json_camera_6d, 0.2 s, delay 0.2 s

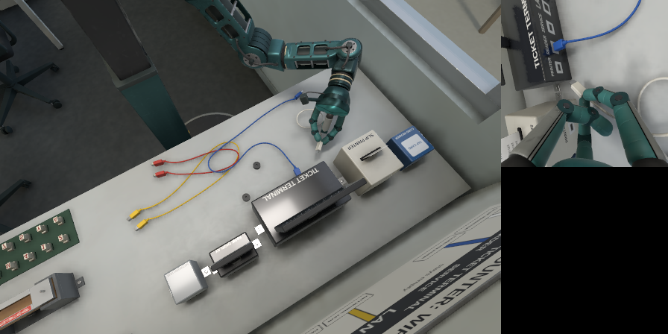R 210 -83 814, -16 81 56, 30 -51 81, 15, tips 0 29 104, 6 3 149, -11 6 155. Base. Camera 798, -5 -37 -93
{"arm": {"position": [0.210, -0.083, 0.814], "rotation": [-0.942, -0.297, 0.158, 0.295, -0.507, 0.810], "gripper": 0.015, "thumb": [0.000, 0.029, 0.104], "index": [0.006, 0.003, 0.149], "middle": [-0.011, 0.006, 0.155]}, "base": [0.000, 0.000, 0.000]}

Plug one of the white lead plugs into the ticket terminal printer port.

{"arm": {"position": [0.196, -0.097, 0.788], "rotation": [-0.973, -0.227, -0.042, 0.086, -0.522, 0.849], "gripper": 0.001, "thumb": [0.000, 0.029, 0.104], "index": [-0.005, -0.003, 0.141], "middle": [0.004, -0.002, 0.147]}, "base": [0.000, 0.000, 0.000]}
